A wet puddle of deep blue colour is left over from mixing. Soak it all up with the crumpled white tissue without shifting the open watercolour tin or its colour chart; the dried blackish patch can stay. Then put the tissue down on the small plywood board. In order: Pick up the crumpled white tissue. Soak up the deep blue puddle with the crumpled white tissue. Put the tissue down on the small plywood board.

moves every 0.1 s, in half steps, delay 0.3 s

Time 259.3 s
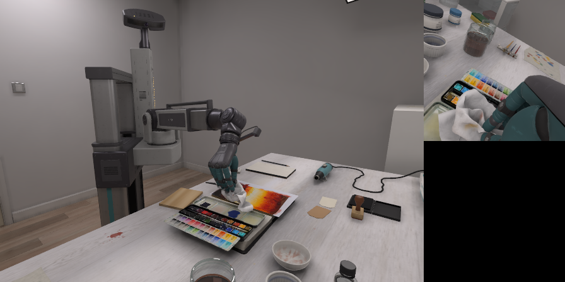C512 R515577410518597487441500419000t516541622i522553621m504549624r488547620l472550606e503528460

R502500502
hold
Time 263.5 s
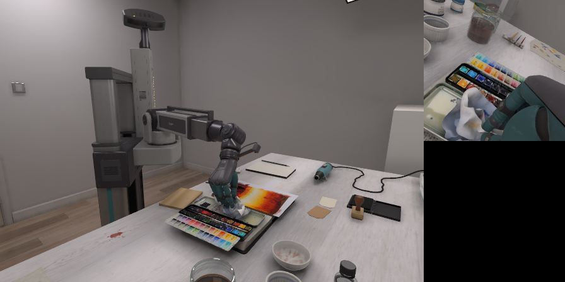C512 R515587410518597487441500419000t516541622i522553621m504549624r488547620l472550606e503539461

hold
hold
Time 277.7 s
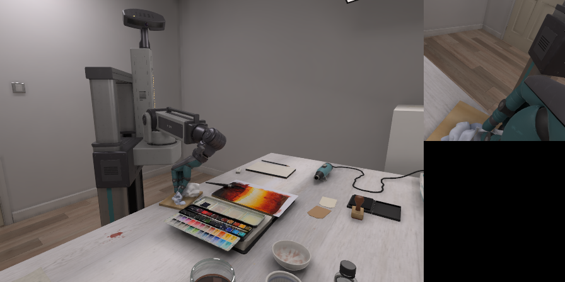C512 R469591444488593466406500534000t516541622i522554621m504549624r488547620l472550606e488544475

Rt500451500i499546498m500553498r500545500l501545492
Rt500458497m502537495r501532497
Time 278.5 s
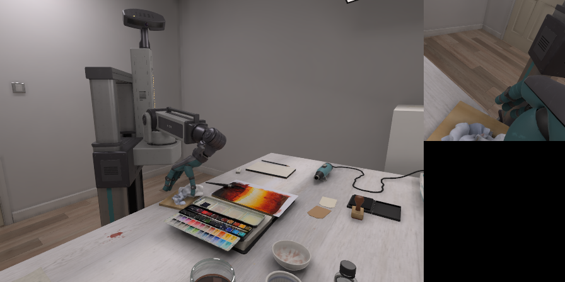C512 R469591444488593466406500534093t516490622i521603619m504605623r487603621l471601599e488543475

R502462498
R503442492500494500500
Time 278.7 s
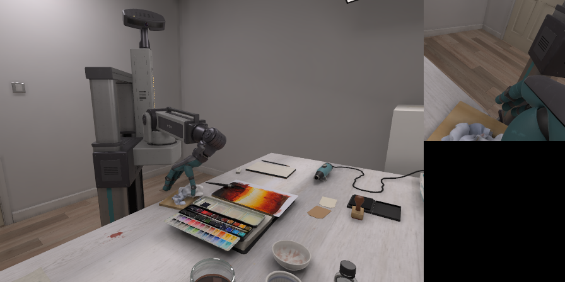C512 R469591444488593466406500534093t516489622i521604619m504605623r487605620l472602598e488543474

R505426484500486500500
R508418477500476500500
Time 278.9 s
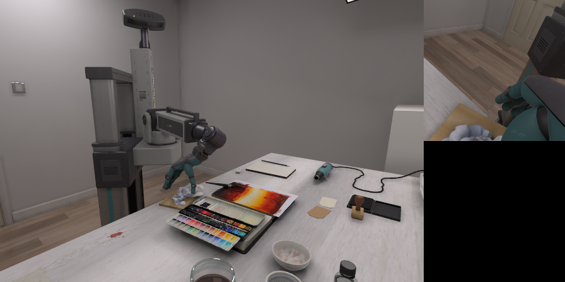C512 R469588444488593466406500534093t515490622i521604619m504605623r487605620l472602598e488542474

R510420469498470502500
R511430467498470502500
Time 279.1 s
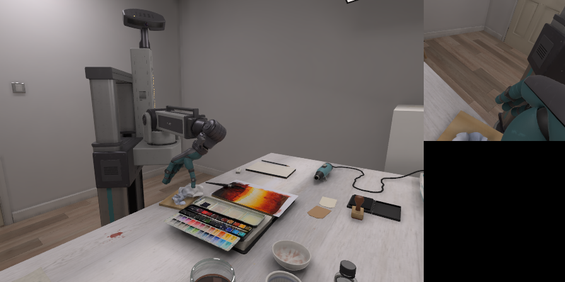C512 R470581442489593466405500531093t515490622i521604619m504605623r487605620l472602598e488537474

R510444471498476502500
R508462481500484500500
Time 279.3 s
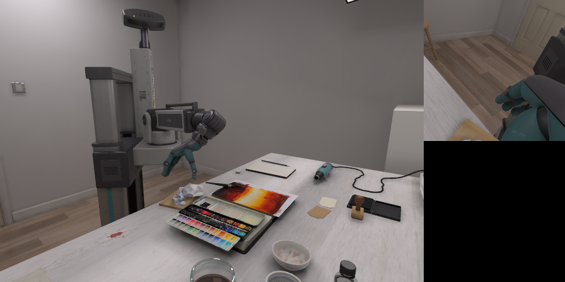C512 R470573440492594466403500522093t515490622i521604619m504605623r487605620l472602598e488530474

R505482490500492500500
R502496498
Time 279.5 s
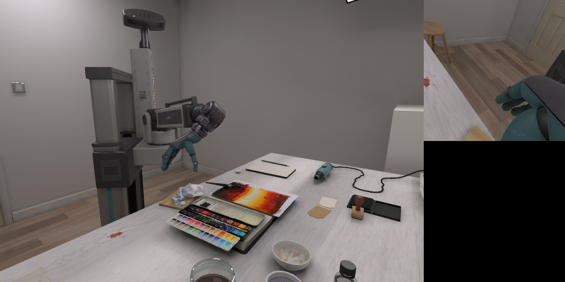C512 R472566436496593465401500512093t515490622i521604619m504605623r487605620l472602598e487524474

hold
hold
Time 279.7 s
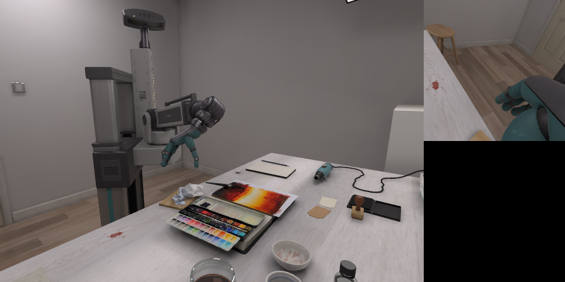C512 R472562434498594465400500507093t515490622i521604619m504605623r487605620l472602598e487521474

hold
hold
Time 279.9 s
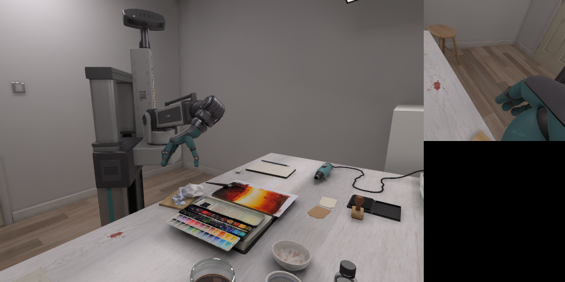C512 R472562434498594465400500507093t515490622i521604619m504605623r487605620l472602598e487520474

hold
hold
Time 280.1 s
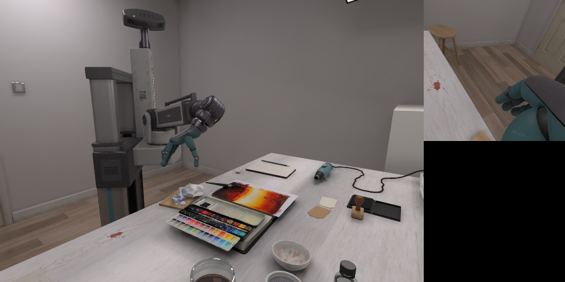C512 R472562434498593465400500507093t515490622i521604619m504605623r487605620l472602598e487520474

hold
hold
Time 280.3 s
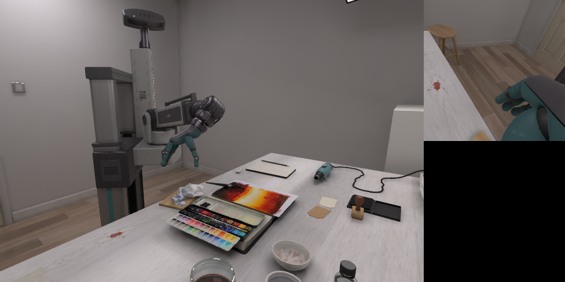C512 R472562434497593465400500507093t515490622i521604619m504605623r487605620l472602598e487520474

hold
hold
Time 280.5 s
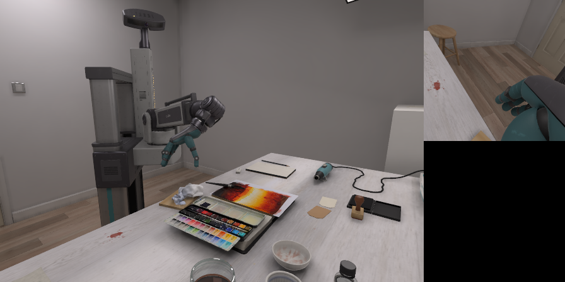C512 R472562434497593465400500507093t515490622i521604619m504605623r487605620l472602598e487520474

hold
hold
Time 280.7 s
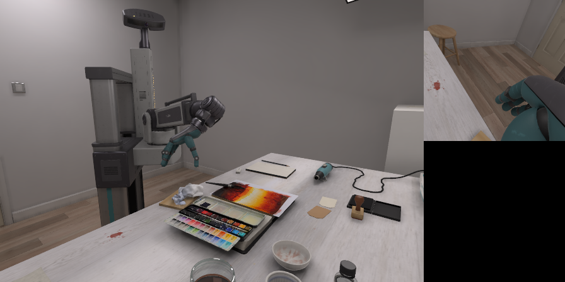C512 R472562434497593465400500507093t515490622i521604619m504605623r487605620l472602598e487521474

hold
hold
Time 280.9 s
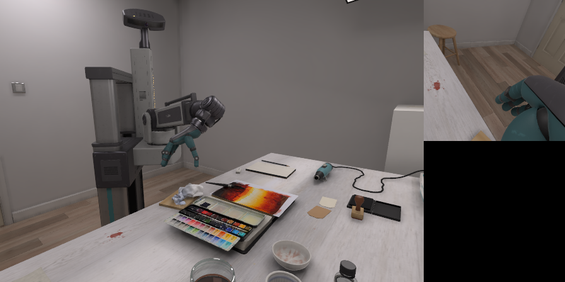C512 R472562434497593465400500507093t515490622i521604619m504605623r487605620l472602598e487521474

hold
hold
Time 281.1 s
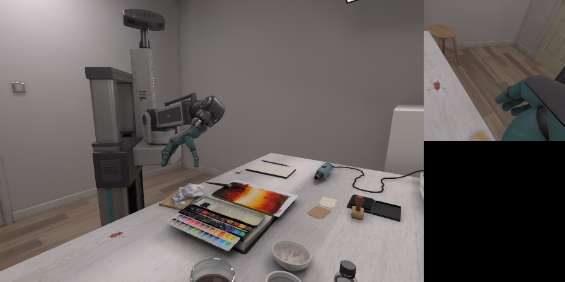C512 R472562434497593465400500507093t515490622i521604619m504605623r487605620l472602598e487521474

done
